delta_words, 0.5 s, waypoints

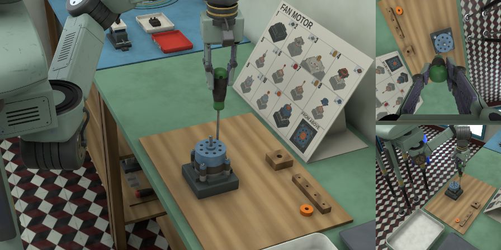R 71 589 1078, 0 100 0, -99 0 -11, 31. Base. Camera 864, 0 55 83, 100 0 0

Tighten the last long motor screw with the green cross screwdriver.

R left 3 down 2 away 1 cw 69 close 9 B500500500
